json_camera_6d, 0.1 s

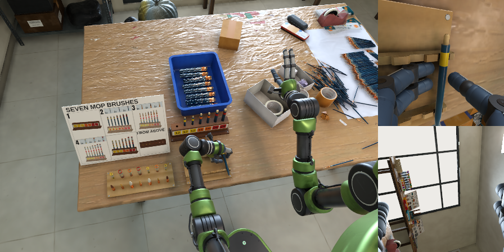R 369 -254 1050, -16 -95 27, 8 -28 -96, 126, tips 0 -75 146, 12 74 147, -12 74 147. L 163 148 1229, 43 39 81, 88 -36 -29, 17, tips 0 17 145, 12 -17 147, -12 -17 147. Base. Camera 1912, 3 -52 -85
{"right": {"position": [0.369, -0.254, 1.050], "rotation": [-0.985, 0.130, -0.117, 0.076, -0.285, -0.956], "gripper": 0.126, "thumb": [0.000, -0.075, 0.146], "index": [0.012, 0.074, 0.147], "middle": [-0.012, 0.074, 0.147]}, "left": {"position": [0.163, 0.148, 1.229], "rotation": [-0.179, -0.844, 0.505, 0.884, -0.363, -0.293], "gripper": 0.017, "thumb": [0.000, 0.017, 0.145], "index": [0.012, -0.017, 0.147], "middle": [-0.012, -0.017, 0.147]}, "base": [0.000, 0.000, 0.000]}

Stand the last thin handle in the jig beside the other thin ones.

{"right": {"position": [0.369, -0.254, 1.050], "rotation": [-0.985, 0.131, -0.115, 0.074, -0.283, -0.956], "gripper": 0.126, "thumb": [0.000, -0.075, 0.146], "index": [0.012, 0.074, 0.147], "middle": [-0.012, 0.074, 0.147]}, "left": {"position": [0.163, 0.148, 1.229], "rotation": [-0.179, -0.843, 0.507, 0.884, -0.364, -0.292], "gripper": 0.012, "thumb": [0.000, 0.013, 0.145], "index": [0.012, -0.013, 0.147], "middle": [-0.012, -0.012, 0.147]}, "base": [0.000, 0.000, 0.000]}
